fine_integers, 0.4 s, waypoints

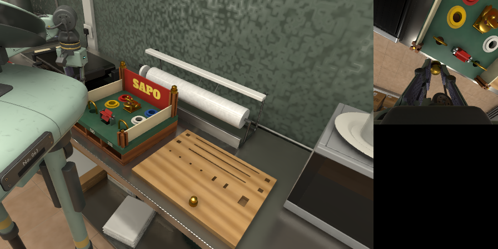R 494 34 228, -1 -1 -100, 4 -100 1, 21. Base. Camera -261 -468 704, 80 7 -59, 17 -98 11
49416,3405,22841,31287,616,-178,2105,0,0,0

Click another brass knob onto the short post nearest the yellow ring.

52704,9694,20228,31386,484,-102,1004,49,20,0
